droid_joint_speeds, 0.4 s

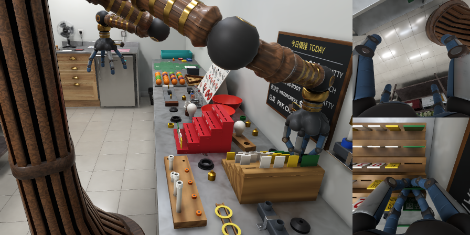R joints 66 65 -98 70 69 -75 79, 682 -570 137, -1 0 -100, 35 -94 0, 10, tips 0 -15 179, 14 0 180, -1 15 180, -16 0 180. L joints -23 63 109 139 -58 -98 -28, 299 503 278, 0 0 -100, 0 -100 0, 195, tips 0 110 179, 110 0 179, 0 -110 179, -110 0 179. Torso joints 619. Base. Camera -86 -1006 602, 46 79 -39, 87 -50 2

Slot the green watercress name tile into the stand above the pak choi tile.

[0.04, 0.05, 0.04, 0.12, 0.01, -0.09, 0.04, 1.00, 0.000, 0.033, -0.019, -0.045, 0.001, -0.026, 0.000, -0.044, -0.027, 0.044, 0.000, -0.029, 0.00, 0.00, 0.00, 0.00, 0.00, 0.00, 0.00, 0.00, 0.000, 0.000, 0.000, 0.000, 0.000, 0.000, 0.000, 0.000, 0.000, 0.000, 0.000, 0.000, 0.000, 0.000, 0.000, 0.000]
